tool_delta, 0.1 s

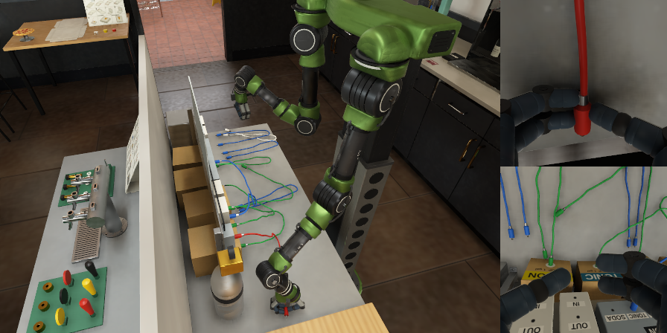R -57 878 1357, 4 98 -17, 44 -18 -88, 22, tips 0 -20 130, 12 19 131, -12 20 131. L 113 1227 555, -1 100 -8, 100 0 -8, 8, tips 0 13 127, 12 -11 129, -12 -13 130. Base. Camera 1229, -1 66 75, 100 2 0

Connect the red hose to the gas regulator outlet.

R500500500t500500500i500500500m500501500 L499500480500500504492t500484489i500513493m500515491
